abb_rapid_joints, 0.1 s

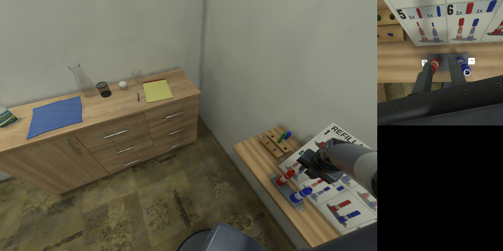R joints 1 23 107 -9 33 -159, 482 -28 163, 30 -9 -95, -28 -96 0, 30. Torso joints 549. Base. Camera 4 199 732, 54 38 -75, 58 -81 0
MoveAbsJ [1.4,22.9,106.5,-8.6,32.9,-158.6], vmax, fine, tool0;
g_MoveTo 30.3;
Set_torso [549.4];
Set_base [0.0,0.0,0.0];

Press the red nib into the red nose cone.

MoveAbsJ [-3.1,28.7,100.3,-9.3,32.8,-157.3], vmax, fine, tool0;
Set_base [0.1,0.2,0.0];
